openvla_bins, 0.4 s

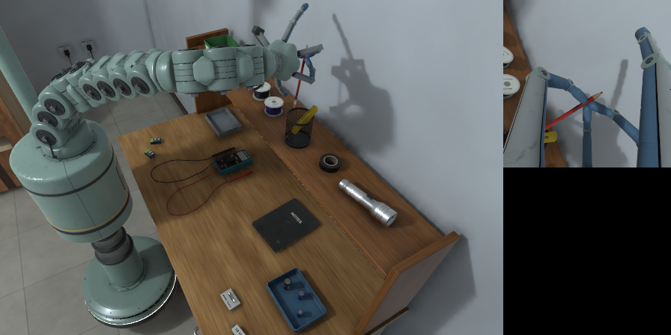R 154 -303 957, 56 -31 76, 81 40 -43, 5, tips 0 -9 166, 118 -38 181, 5 7 165, -5 7 165, -118 -38 181. Camera 1861, 0 -69 -72

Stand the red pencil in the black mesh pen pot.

134 142 132 148 150 141 0 128 128 128 128 128 128 128 128 128 128 128 128 128 128 128
